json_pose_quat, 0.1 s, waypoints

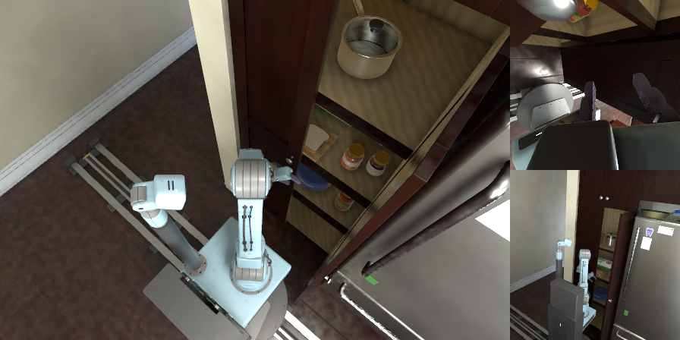R 388 92 887, 39 -63 -67, 22 -65 73, 50. Base. Camera -108 -173 2069, 34 30 -89, 65 -76 -1
{"arm": {"position": [0.388, 0.092, 0.887], "rotation": [0.379, 0.897, 0.180, 0.142], "gripper": 0.050}, "base": [0.000, 0.000, 0.000]}

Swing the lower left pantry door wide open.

{"arm": {"position": [0.392, 0.113, 0.885], "rotation": [0.454, 0.838, 0.227, 0.200]}}
